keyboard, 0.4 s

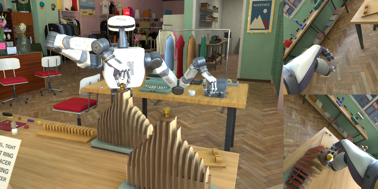R -102 279 1258, 0 100 0, 96 0 -27, 22, tips 15 27 124, 23 64 125, 6 65 124, -10 42 56, -22 42 51. L 450 431 1658, 0 100 0, -65 0 76, 23, tips 15 -28 124, 23 -66 126, 6 -66 125, -10 -40 66, -22 -39 60. Base. Camera 637, 0 26 97, 100 1 0

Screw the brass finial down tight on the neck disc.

R> w1 e37 x15 thumb 0 -1 1 index 0 1 1 ring 0 1 -1
